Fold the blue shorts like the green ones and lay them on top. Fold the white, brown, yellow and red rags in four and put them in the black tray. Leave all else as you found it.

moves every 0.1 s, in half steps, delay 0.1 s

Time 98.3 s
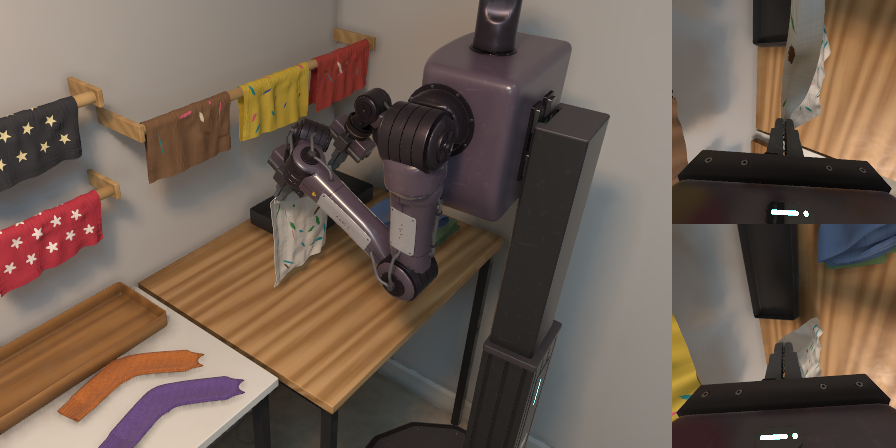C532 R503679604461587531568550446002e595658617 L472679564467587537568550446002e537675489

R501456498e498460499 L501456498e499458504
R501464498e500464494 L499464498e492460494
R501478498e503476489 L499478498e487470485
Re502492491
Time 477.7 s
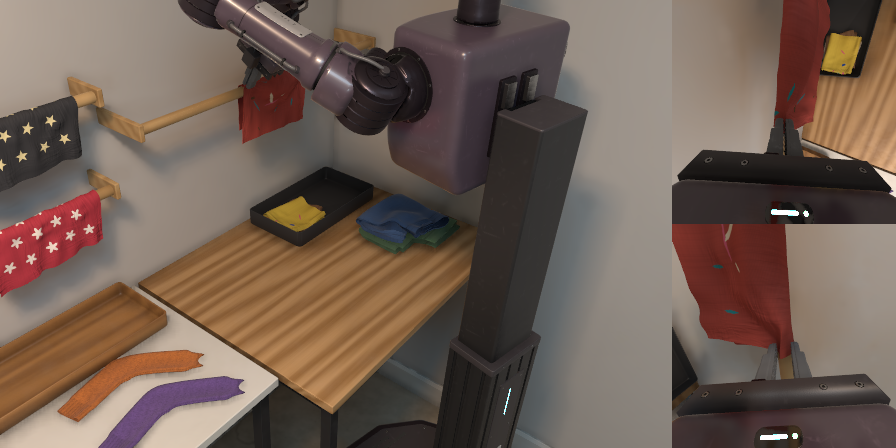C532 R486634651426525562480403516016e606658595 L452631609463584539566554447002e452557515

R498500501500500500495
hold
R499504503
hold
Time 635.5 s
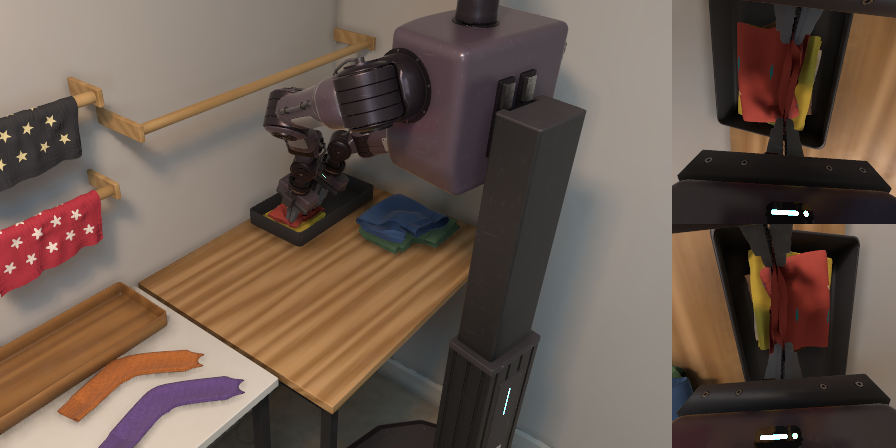C532 R493737651470594517427466559003e581656595 L476737629481594529573533441002e480624550

hold
R502500496 L501498494
R502498496
hold
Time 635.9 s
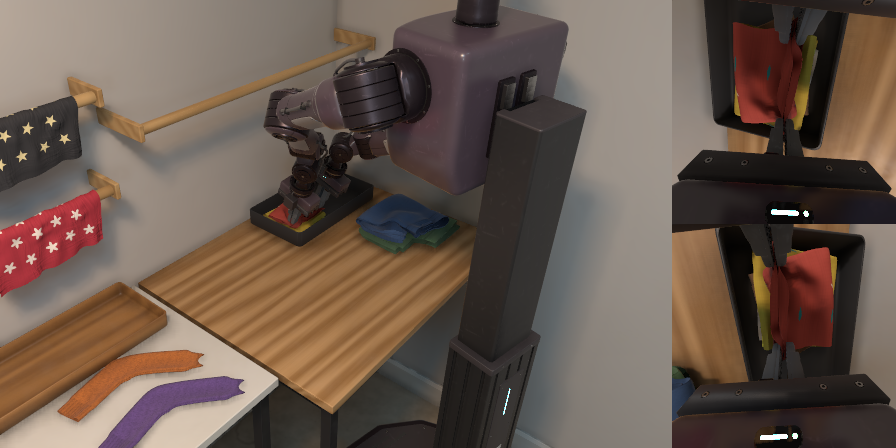C532 R494737650470594517427466559014e582656595 L476737628481594529573534441002e480624550

hold
hold
R502496496 L502496496
R504494495 L504494495
R504488495501500502503 L505490492
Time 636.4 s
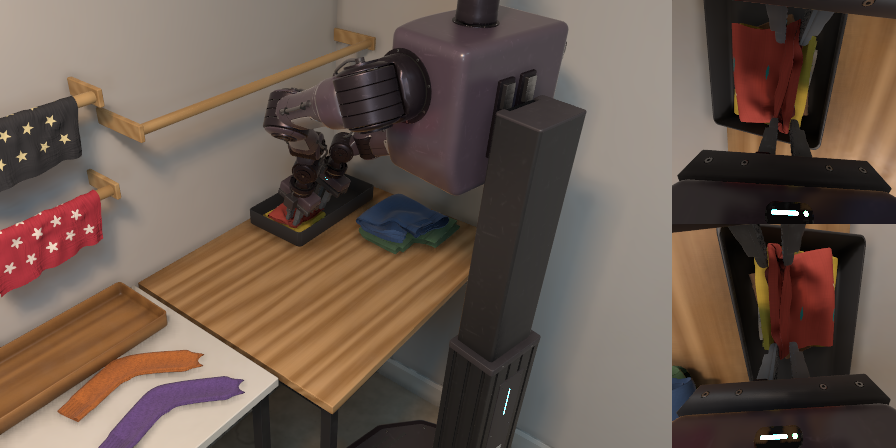C532 R494737650470594517427466559016e583656594 L477737628481594529573533441016e480624550

R504484495 L505484492
R504480495 L503478493
R504472495 L501472494
R504460495 L504460495
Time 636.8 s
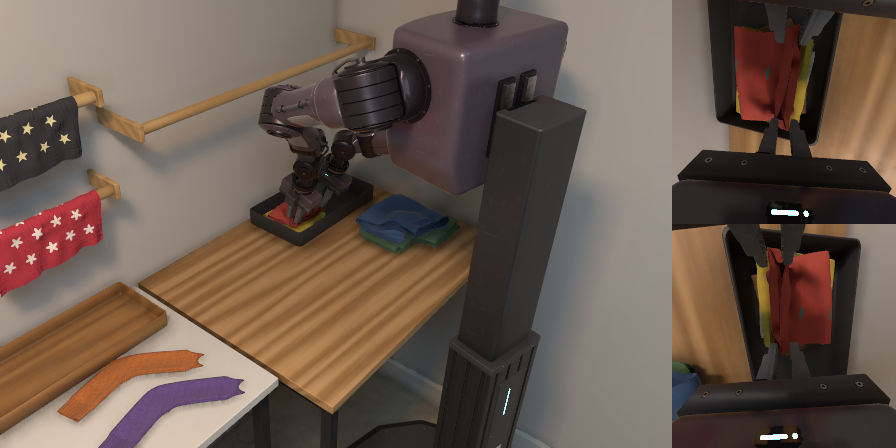C532 R495734650470594518427465559019e585657594 L477734627481594529573534441016e477622549

R506450494 L505450492501500502503
R509452495503502501500 L504452488502500503500
R514460496507502503500 L502460485505500504500
R515464498507502503500 L501464483506500506500e479474492
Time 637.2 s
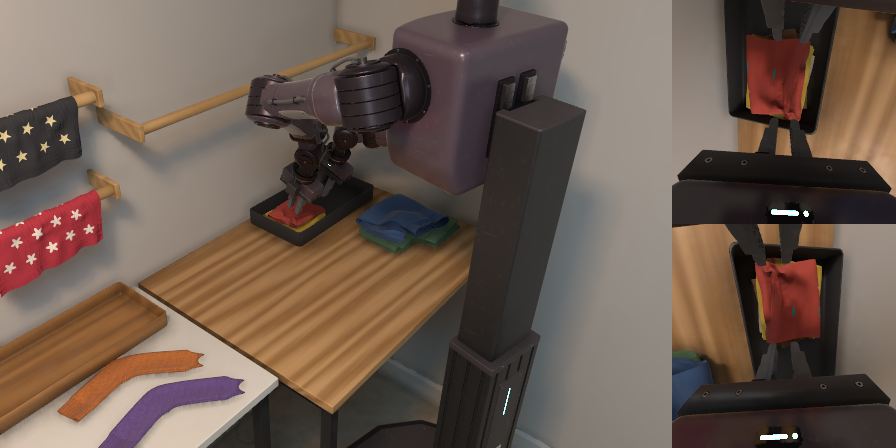C532 R496725649469593519427464559019e588659592 L478725626480593530573535441019e470616547

R512464497507502503500 L502464480504500507500
R513464499509502504500 L503464482504500507500
R515468498509502504500 L499468484506500506500
R508478498 L501480490
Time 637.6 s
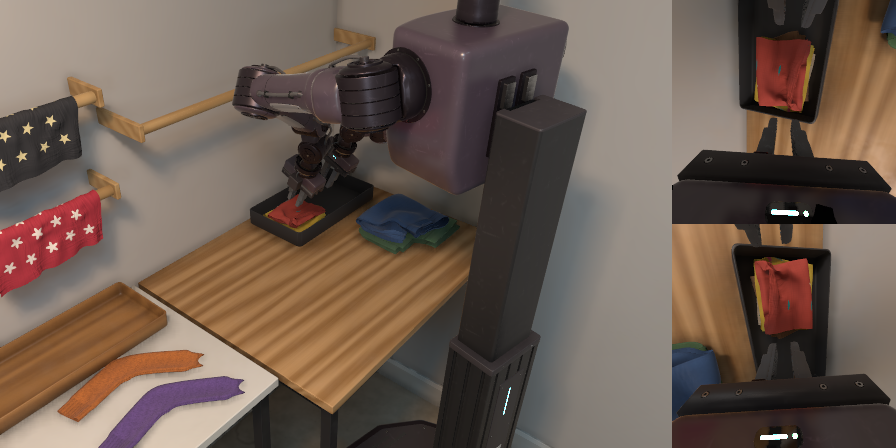C532 R499717649467591525429459558019e594660590 L478717622475591534571541443019e465610545

L501492494
hold
hold
hold
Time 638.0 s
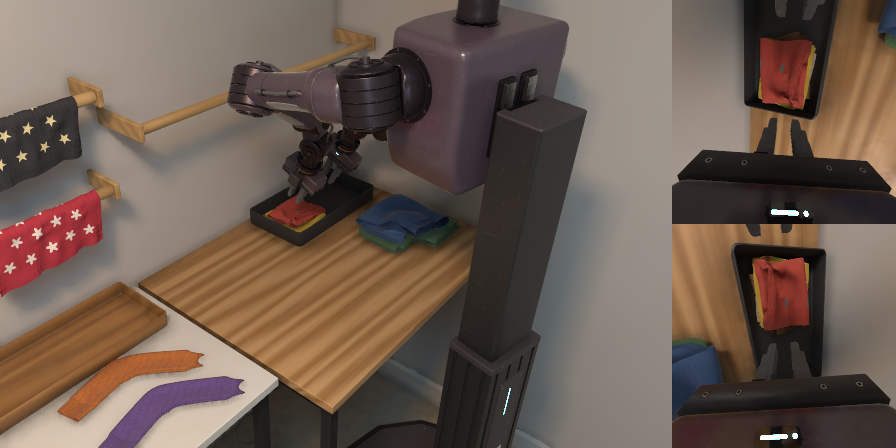C532 R500715649467590527430457557019e596661590 L478715621474590535571543443019e463609544

L501498497
R503492493500500500507 L502494492500500500507
R508486486 L502486480
R513476476500500500519 L503478467500500500519
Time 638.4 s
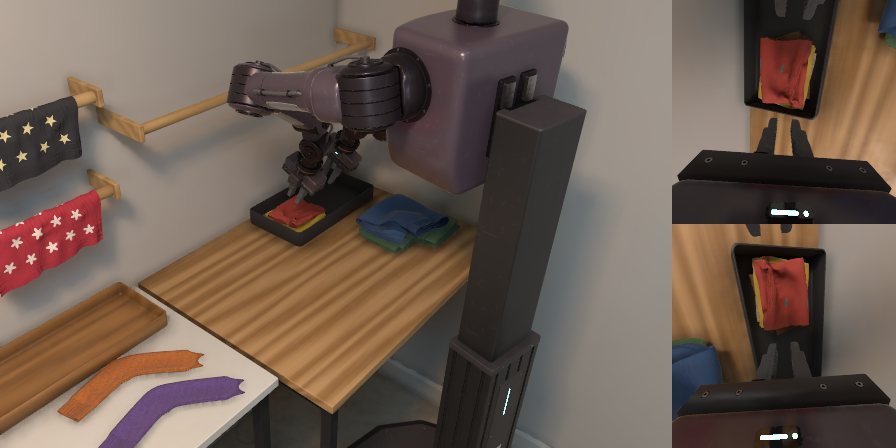C532 R500714648467590527430457557019e596661589 L478714621474590535571542443019e463608543

R517468466499500498500 L505468455497500499500
R518466461499500498531 L506464445497500499514
R519468458499500498500 L507468442e472474473
R518472461499500498513 L506472445499500498511
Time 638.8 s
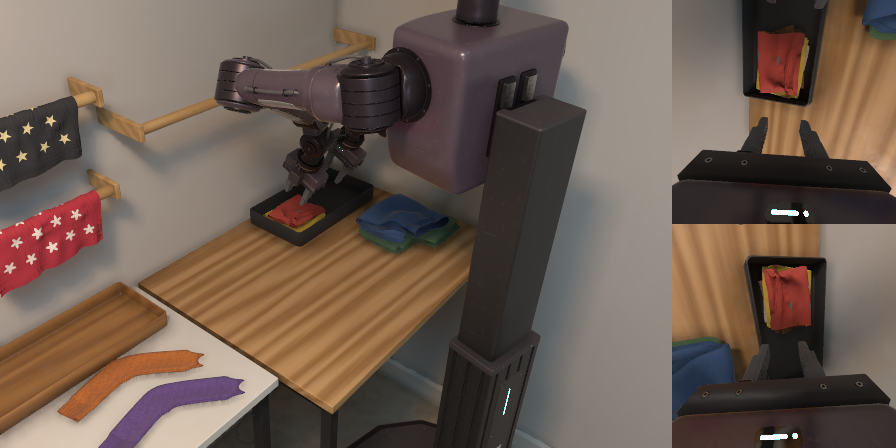C532 R504708642467591526430458557049e599663585 L479708612474591534571542443050e457604538

R515476460 L503478444
R515480460499500498506 L503482444497500499506
R516484457498500497500 L502484442497500499500
R516486457498500497506 L502486442498500497506
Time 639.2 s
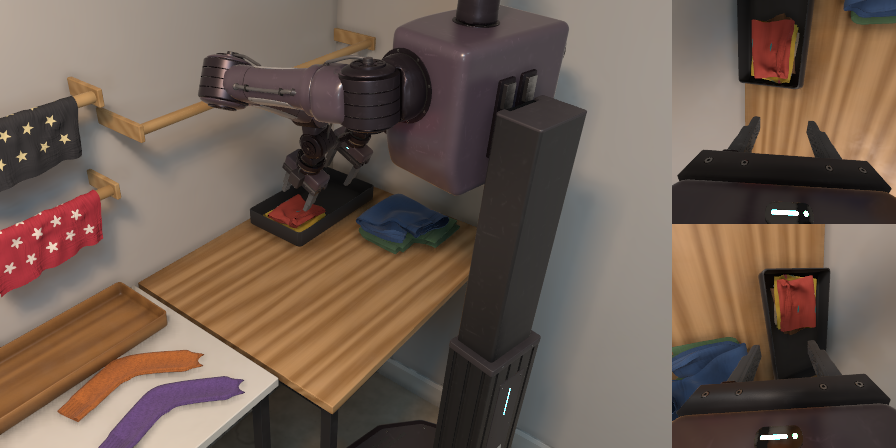C532 R507703633468591525429459558068e602664578 L480703599475591533571540442067e451600531

R513486457498498497500 L501488441498500497500
R513488457498500497506 L500488439498500497506e480486460
R513488457498500497500 L500488439
R513490457498500497506 L500488439497500499506
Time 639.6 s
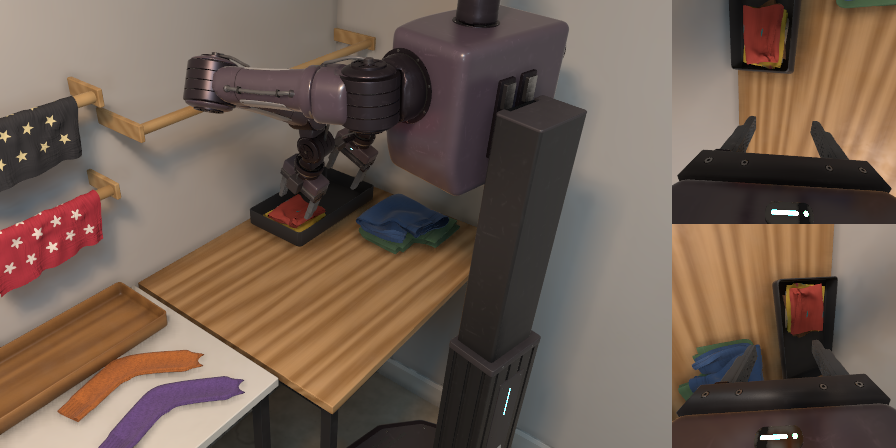C532 R510700624470592524428462558080e605665573 L480700587477592532572538442079e446598522

R512490455 L500490439496500498500
R512490455499500498506 L498490440498500497506
R512490455496500498500 L497490438498500497500
R509492454496500498506 L496492437496500498506e489488448
